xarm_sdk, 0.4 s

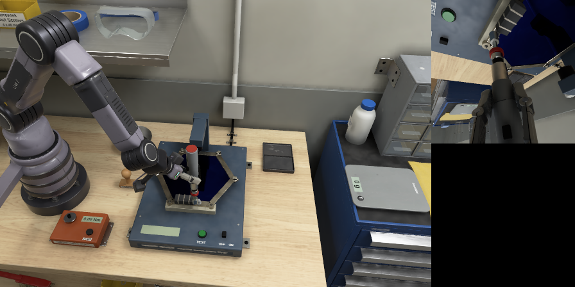R 471 -78 219, 45 43 -78, -71 71 -1, 27. Camera 594 -647 887, -7 72 -69, 100 10 0
arm.set_servo_cartesian([470.9, -78.1, 218.9, -179.3, 38.4, -134.7])
arm.set_gripper_position(246)

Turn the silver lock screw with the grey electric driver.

arm.set_servo_cartesian([472.6, -72.1, 219.9, -179.3, 38.5, -134.7])
arm.set_gripper_position(0)
